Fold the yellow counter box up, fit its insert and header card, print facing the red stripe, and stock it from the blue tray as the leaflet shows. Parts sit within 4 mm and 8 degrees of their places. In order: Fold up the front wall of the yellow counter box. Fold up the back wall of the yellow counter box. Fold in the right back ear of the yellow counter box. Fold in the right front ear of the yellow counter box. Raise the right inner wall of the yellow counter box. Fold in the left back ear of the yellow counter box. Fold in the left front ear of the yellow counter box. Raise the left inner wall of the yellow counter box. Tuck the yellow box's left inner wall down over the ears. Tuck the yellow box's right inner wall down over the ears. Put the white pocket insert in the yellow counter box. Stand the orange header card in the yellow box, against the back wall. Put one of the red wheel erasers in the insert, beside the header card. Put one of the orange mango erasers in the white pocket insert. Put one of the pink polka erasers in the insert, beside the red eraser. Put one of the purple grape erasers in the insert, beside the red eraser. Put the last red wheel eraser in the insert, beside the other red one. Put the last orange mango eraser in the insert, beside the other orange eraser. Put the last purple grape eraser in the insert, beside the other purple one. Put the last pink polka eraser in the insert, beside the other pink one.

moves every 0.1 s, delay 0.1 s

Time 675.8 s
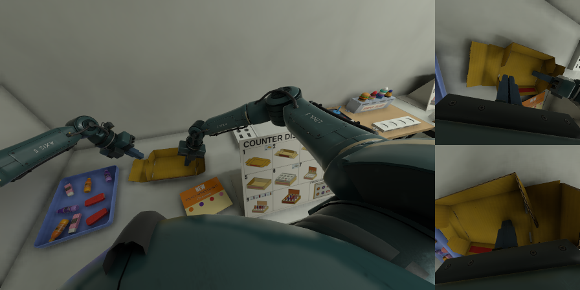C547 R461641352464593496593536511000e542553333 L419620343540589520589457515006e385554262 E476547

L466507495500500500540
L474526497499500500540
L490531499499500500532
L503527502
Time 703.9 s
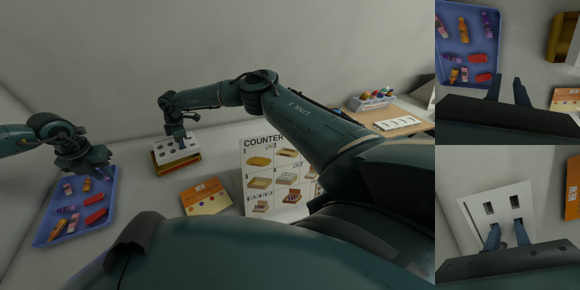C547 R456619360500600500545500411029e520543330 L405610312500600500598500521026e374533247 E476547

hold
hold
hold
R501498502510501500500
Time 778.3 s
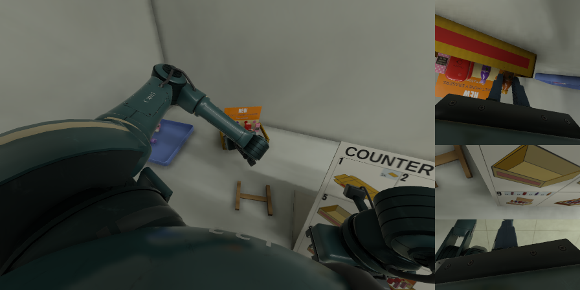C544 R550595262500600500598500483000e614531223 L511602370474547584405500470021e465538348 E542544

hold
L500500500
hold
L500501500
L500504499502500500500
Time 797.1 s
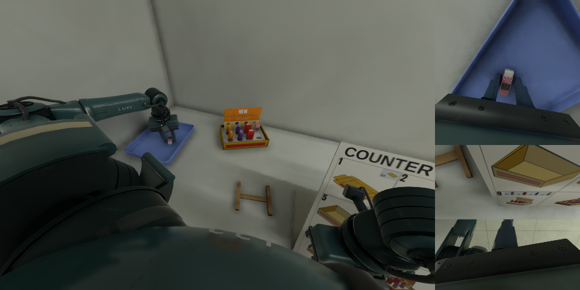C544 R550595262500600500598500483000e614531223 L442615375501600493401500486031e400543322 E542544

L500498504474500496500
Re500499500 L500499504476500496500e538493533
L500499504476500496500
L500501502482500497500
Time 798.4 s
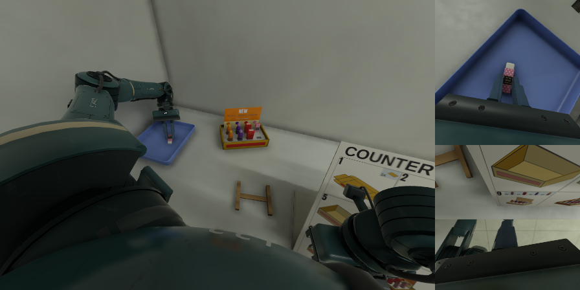C544 R550595262500600500598500483000e614530224 L442613377508583445401500486019e421539339 E542544

L515442499506499500500
L526441498512500501500
L538451499518500502500
L550461499523500503500
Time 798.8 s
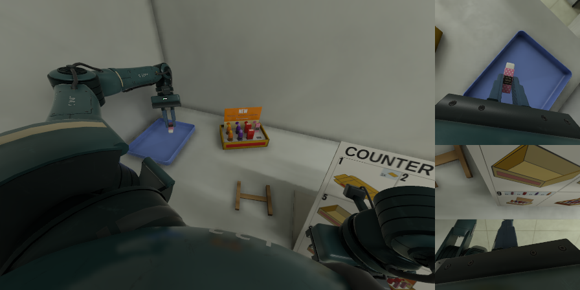C544 R550595262500600500598500483000e614530224 L451591377507590456401501486019e413535334 E542544

L558472498525500503500
L564479498525500502500e510488506
L567485498524501502500e519482511
L567489497522501502500
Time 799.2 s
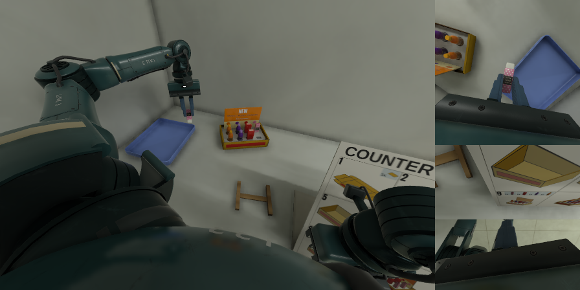C544 R550595262500600500598500483000e614530224 L476580376502600491401501487019e417530336 E542544

L567493496522500501500
L568496496522500501500
L568499496522501502500e553479516
L568501496524501503500e561478513
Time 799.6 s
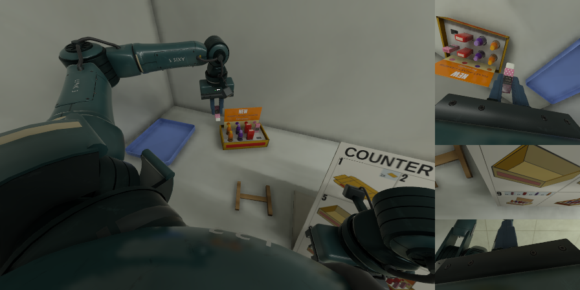C544 R550595262500600500598500483000e614530224 L504578374499597523401502488019e435522343 E542544

L567504497526500503500
L566509497529500503500
L559518498532500504500
L548529500535500505500
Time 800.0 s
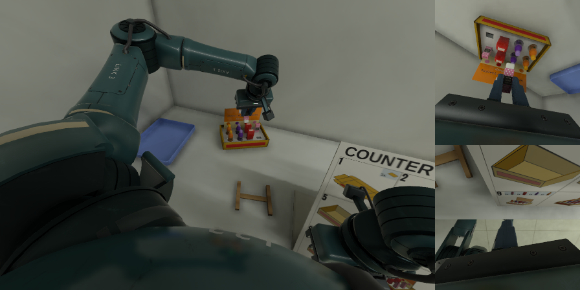C544 R550595262500600500598500483000e614530224 L532581373495580560401501490019e467517345 E542544

L533533501529500504500
L516529500517501502500
L504520501
L500509501
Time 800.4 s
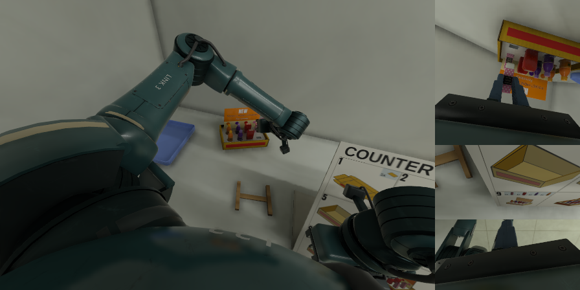C544 R550595262500600500598500483000e614530224 L543592372492556583400500491019e484523342 E542544

hold
hold
hold
L499511504489501504500
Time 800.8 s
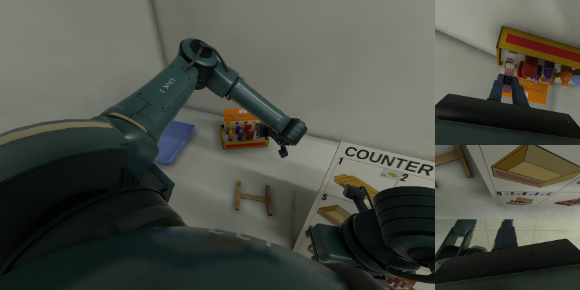C544 R550595262500600500598500483000e614530224 L543594373492555583400500491019e485525342 E542544

L499520506480502508500
L499519504484502506500
L500512501
L502506503
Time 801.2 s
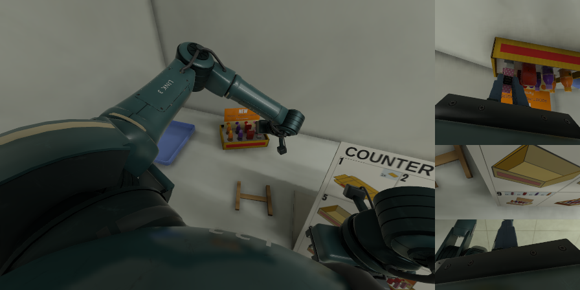C544 R550595262500600500598500483000e614530223 L543601374489570571401491494019e483527343 E542544

L504503505502500500500
L501503501510499497500
L498505495517499493500
L498507493514500493500
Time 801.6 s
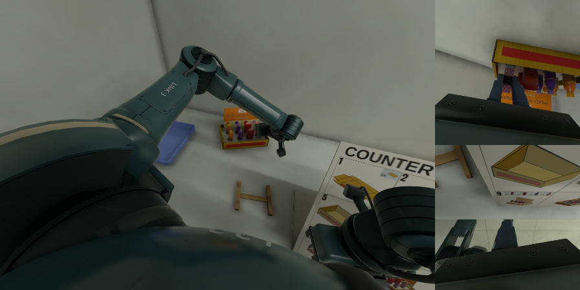C544 R550595262500600500598500483000e614530224 L543602374492560579400496492019e485529343 E542544

L499507496508500496500
hold
hold
L500503500499500500500
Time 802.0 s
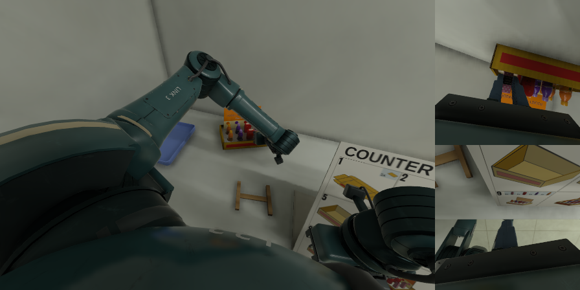C544 R550595262500600500598500483000e614530224 L543604374494554584400501492019e487530343 E542544

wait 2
L500501500
L499499501
L499501501
L500503501
hold
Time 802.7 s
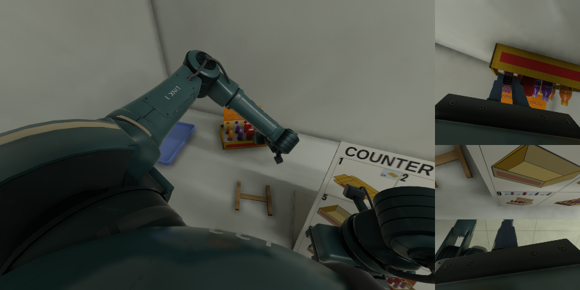C544 R550595262500600500598500483000e614530224 L543604374494555583400501492019e486531343 E542544

hold
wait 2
L500501500
hold
L500501498
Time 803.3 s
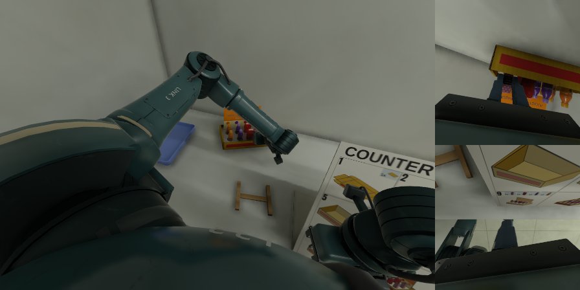C544 R550595262500600500598500483000e614530224 L543605374494555583400501492019e487531343 E542544

L500500497500500500515
L500500497500500500509
hold
hold
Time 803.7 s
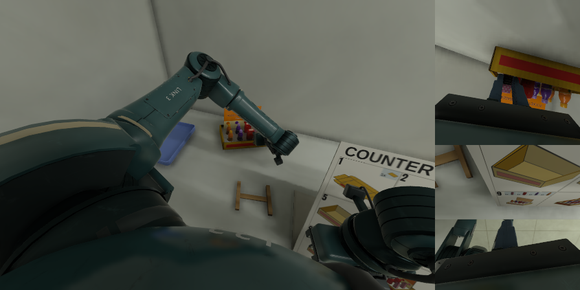C544 R550595262500600500598500483000e614530223 L543605373494555583400501492019e487531342 E542544

hold
hold
R500500500500500500540 L501498499
L501487490
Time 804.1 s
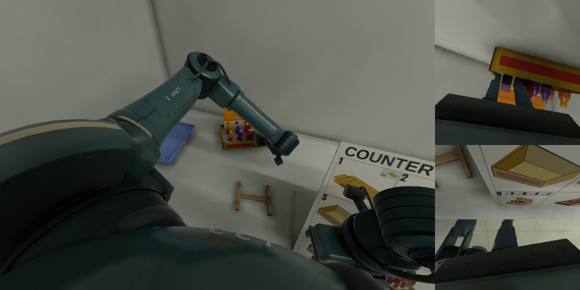C544 R550595262500600500598500483000e614530224 L543605373494555583400501492028e487531342 E542544

L499475481500500500532
L484470481
L468472486
L459474490
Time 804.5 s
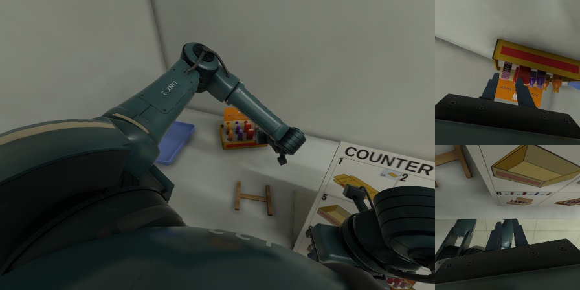C544 R550595262500600500598500483031e614530224 L539595366494555583400501492045e480523344 E542544

L460476491e465479503
L474485494
L490494498
hold
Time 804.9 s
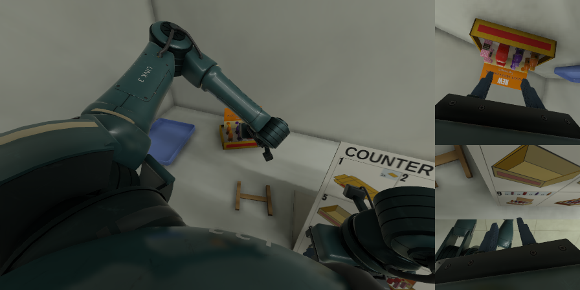C544 R550595262500600500598500483040e614530224 L526586363494555583400501492060e471517344 E542544

hold
hold
hold
hold
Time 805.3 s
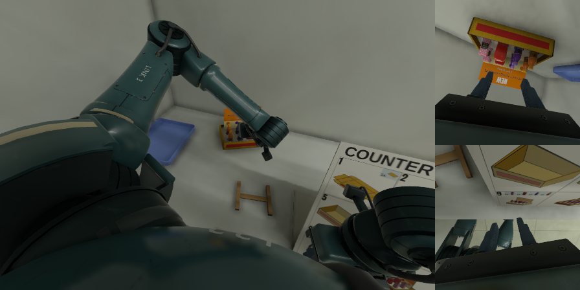C544 R550595262500600500598500483040e614530224 L526586363494555583400500492060e471517344 E542544

hold
hold
hold
hold
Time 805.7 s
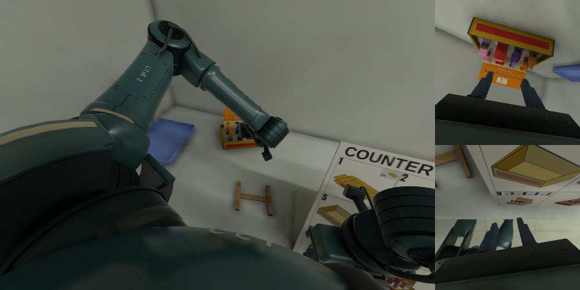C544 R550595262500600500598500483040e614530224 L526586363493555583400500492060e471517344 E542544

hold
hold
hold
hold
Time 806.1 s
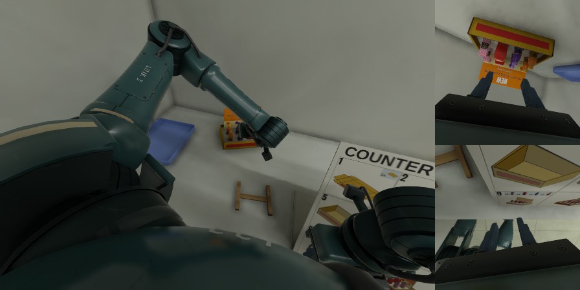C544 R550595262500600500598500483040e614530224 L526586363493555583400500492060e471517344 E542544

done
